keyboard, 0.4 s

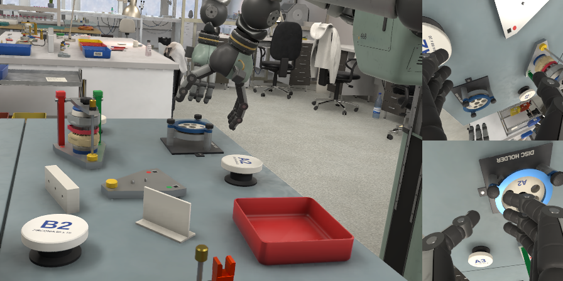R -20 245 1332, -12 99 -5, 19 -3 -98, 30, tips 0 -26 144, 23 22 146, 0 22 146, -23 22 146. L 9 208 997, -38 91 17, -92 -36 -12, 109, tips 0 64 145, 23 -63 146, 0 -63 146, -23 -63 146. Base. Camera 1241, 2 27 96, 100 -8 0

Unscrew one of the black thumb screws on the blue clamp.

R> thumb 0 -4 2 index 0 4 2 middle 0 4 2 ring 0 4 2 L> x1
